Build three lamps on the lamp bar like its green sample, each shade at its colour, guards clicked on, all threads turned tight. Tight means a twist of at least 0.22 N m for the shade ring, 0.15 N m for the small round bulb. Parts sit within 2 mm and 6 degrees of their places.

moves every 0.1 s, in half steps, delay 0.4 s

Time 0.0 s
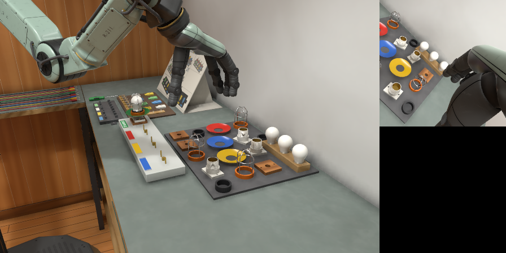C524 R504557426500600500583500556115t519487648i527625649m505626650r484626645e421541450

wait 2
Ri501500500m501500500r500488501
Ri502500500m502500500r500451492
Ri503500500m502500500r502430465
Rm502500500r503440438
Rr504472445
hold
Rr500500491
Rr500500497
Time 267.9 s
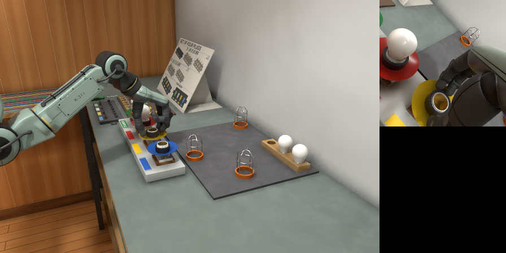C524 R467607493500600500566500575047t519523648i531589650m508589650r487548580e384582423

R502500498500428502500t500505500i500494500m500495500
R502500500500434502500m500495500
R500500500500452502500t500504500i500496500m500496500
R500500500498476502500t500501500i500498500m500499500
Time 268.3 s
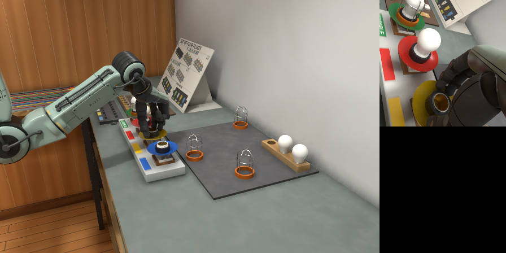C524 R467607493501600500527500596047t520523648i531589650m508589650r487548580e393581427

R498502500498502502500t500505499i499496499m500498499r500500498
R498502500500526500500t500510498i499494498m500496498r500500496
R498502498500554500500t501512498i499493498m500495498
R500502500500574500500t502512498i499493499m500494499r500500496
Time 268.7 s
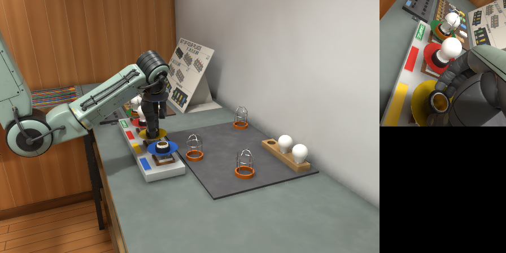C524 R467607493500600501485499599039t520527649i531585650m508584650r487548580e403580431

R498502500500578500500r500500497
R498502500500572500500r500500497
R498502500500568500500r500501497
R498502500500566498500
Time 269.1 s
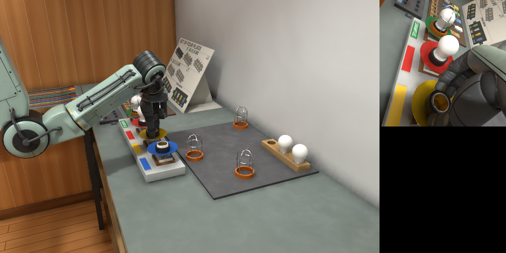C524 R467607493500600500520500598037t518528648i531584650m508583649r487548575e394581427

R498502500500564498500r500501497
R498502500500562500500
R498502502500562500500t503511498m499495498r500501497
R498502502498564500500t503510498
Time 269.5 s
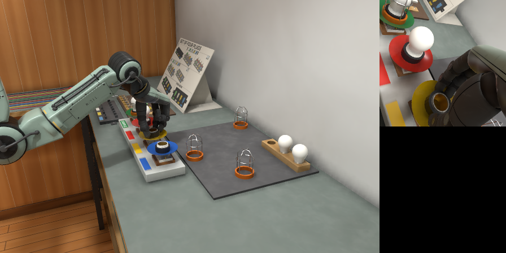C524 R467607493499600500562500579037t519528648i531584650m508583650r487549572e384582423

R498502502498564500500r500501498
R498502502500566500500r500501499
R498502502500568500500t502512498
R498502502498572500500t502508499i500495499m500496499
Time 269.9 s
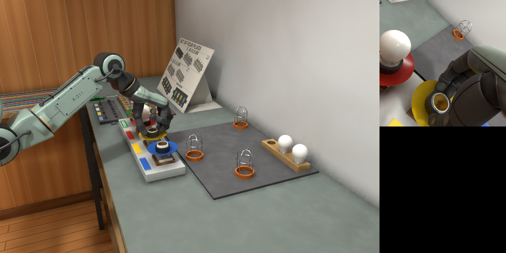C524 R467607493500600500593500536037t519528648i531584650m508583650r487550568e383582422

R498500502498574502500t500502500i500498500m500499500
R500498502498560502500t500499500i500501500m500501500r500499500
R500498502498502500500
R498498500500446500500t501499500i500501500m500501500
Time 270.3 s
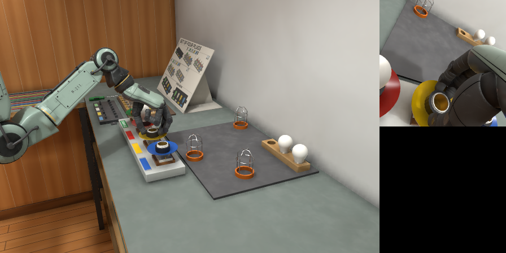C524 R467607493500600501599500485037t519528648i531584650m508583649r487551567e388581428

R498496498500426500500i500501500m500501500
R498498498500426500500t500497500i500503500m500503500
R500500500500428500500i499504500m500504500
R502500502502432500500m500504500
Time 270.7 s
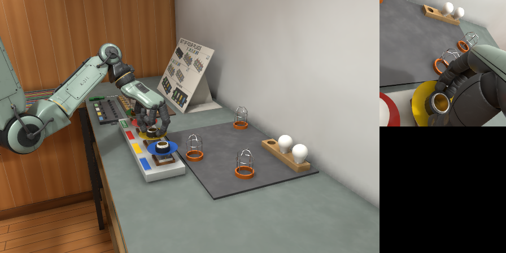C524 R467607493500600500596500473040t519526648i531585650m508585650r487550567e389581430

R500498500502434498500i500502500m500502500r500500503
R500498498502436498500r500499506
R500500498502436500500r500500508
R502500500500436500500i500500499r500499507
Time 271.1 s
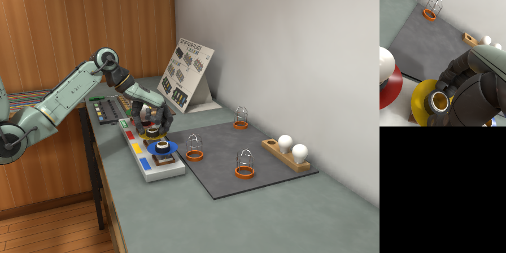C524 R467607493499600499594501534046t519524648i530590651m508589650r487550567e384582423

R502500500500436500500r500499506
R502500500502436500500m501500500
R502500498502432502500t500499500
R500500498500428502500t500502500i500499500m500498500r500500501
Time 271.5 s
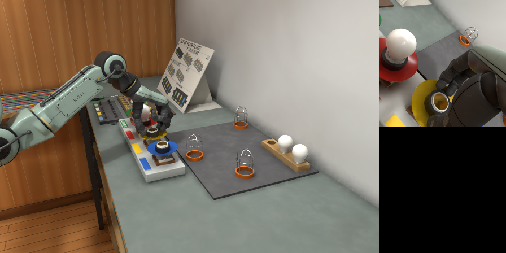C524 R467607493500600500567500574047t519523648i531590650m508590650r487550575e384582423

R502500500500428500500t500505500i500496500m500495500r500500501
R502502500500432500500m500495500
R500502500498450502500t500504500i500496500m500495500
R500500500498474502500t500499500i500496500m500501500
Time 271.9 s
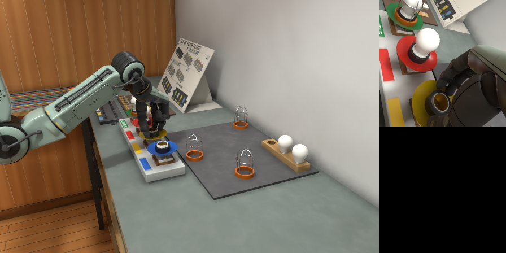C524 R467607492500600500521499598047t519523648i530590650m508589650r487549579e393581427

R500502500500500502500i500501500m500499500
R500502498500524502500t501505499i500499500m500497499r500500499
R498502498500552500500t501510498i500497499m500494498r500500496
R498500500500574500500t501513498i500495499m500493498
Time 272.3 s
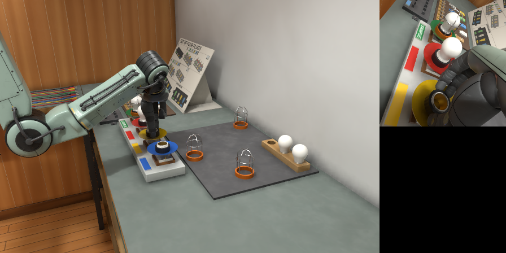C524 R467607493501600500485500599039t519527649i530586650m508585650r487549580e403580431

R498500500500578500500r500500496
R498500502500572498500i499496499r500500497
R498500502500568498500r500500497
R498500502500566500500r500500497
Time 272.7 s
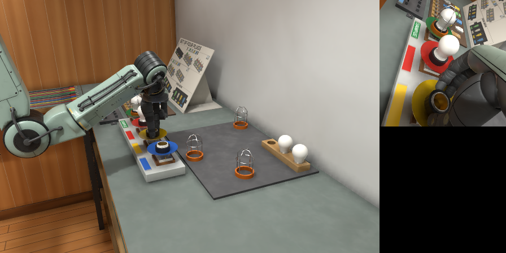C524 R467607492499600500519500598038t519528648i531585649m508584650r487549576e394581427

R498500502500564500500r500501497
R498500502500562498500
R498500502500562498500r500501497
R500500502500564498500
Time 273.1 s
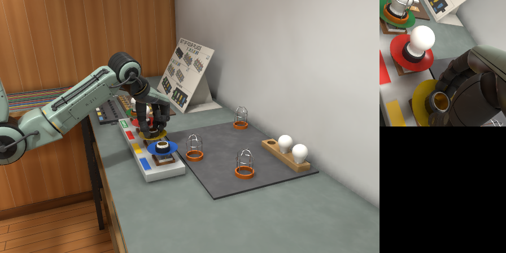C524 R467607492499600500561500579037t519528648i530585649m508584650r487549573e384582423

R500500502500564500500
R500500502500566500500t502511498r500501498
R500500502498568500500
R500498502498570500500t502509499i500497500m500495499r500501499
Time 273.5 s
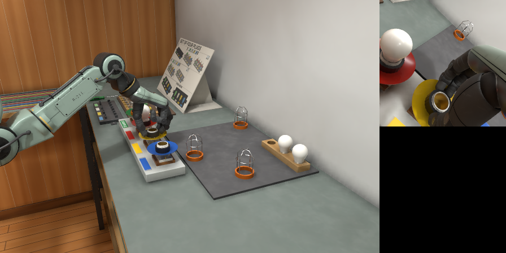C524 R467607493500600500593500537037t519528648i530585649m508584650r487550569e383582422

R500498502500574500500t500503500i500499500m500498500r500500501
R502496502500570500500t499500500i500501500m500501500r500499501
R502496502498540500500t500499500r500499501
R500498502498508500500i500501500m500501500
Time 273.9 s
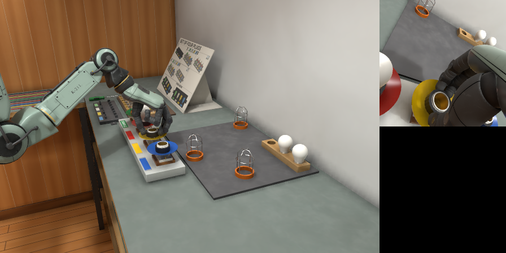C524 R467607493500600500599500487037t519528649i530585649m508584650r487551567e388581428

Rt501499500i500501500m500501500
Rt500497500i500503500m500503500
Ri500502500
Rt500497500r500499502
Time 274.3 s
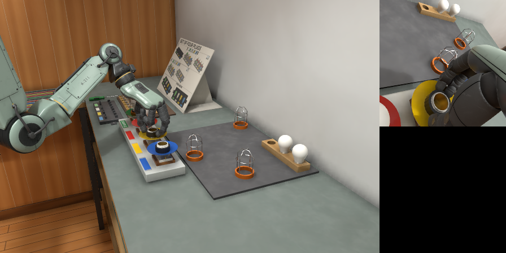C524 R467607493501600500590500457041t518526649i530586649m508586650r487550568e392581435

R500500500500494500500m500501500r500499506
R500500498500464500500t501499500r500499507
R500498498500432500500i500501501r500499507
R500496498500422500500r500500505
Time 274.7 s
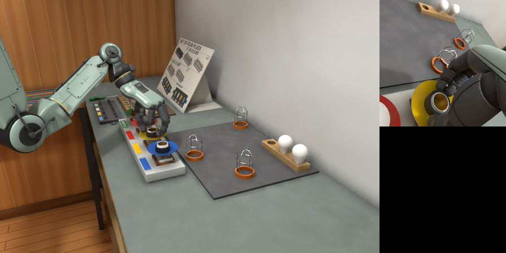C524 R467607493500600500591500458046t519524649i530588649m508589650r487550569e392581435

R500498498500426500500i500501500
R500500498502430500500r500500502
R500500500502432498500
R500500500502436498500
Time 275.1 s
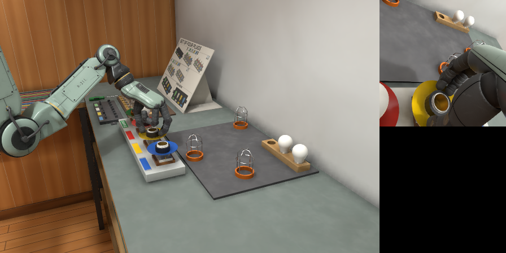C524 R467607493500600500600500490047t519523649i531589650m509589650r487548577e387582427

R500500498502438500500
R500498498502436500500
R502498498502436500500
R502500500500436500500
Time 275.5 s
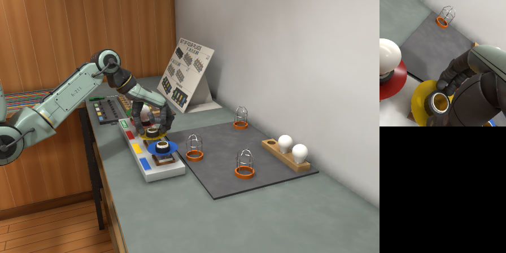C524 R467607493500600499588500547047t519523649i531590650m509589650r487548579e383582422

R500500500500434500500
R500500500500430500500
R502500498500428502500t500503500i500498500m500496500
R502502498500428502500t500505500i500496500m500494500
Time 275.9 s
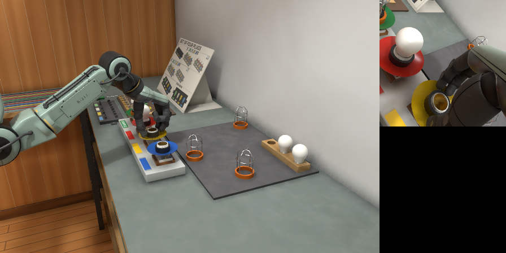C524 R467607493500600500561500579048t519523649i531590650m509589650r487548579e386582424

R502502500500436502500t500505500i500496500
R500502500500454502500t500504500i500496501m500499500
Rt500501499i500501500m500498499
R498502500498506502500t500505499i500499500m500496499r500500499
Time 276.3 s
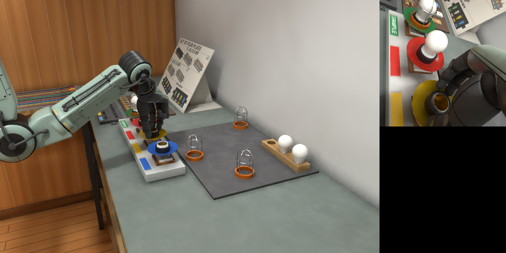C524 R467607492501600500511500599045t520524649i531589650m509587650r487548579e397581429

R500502500498530500500t500509498i500497499m500494498r500500496
R498502500500556500500t501510498i500496499
R498500500500574500500t502510498i499496499m499494498r500500496
R498500500500576500500t502511498i499496499m499493498r500500497
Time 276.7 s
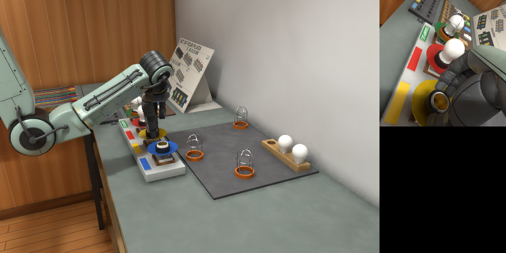C524 R467607493500600500485500599040t520527649i531586650m508585650r487548579e403580431

R498500500502572498500r500500497
R498500500502568498500t502511498i500495499r500501497
R498500502500566498500r500501497
R498500502500564500500
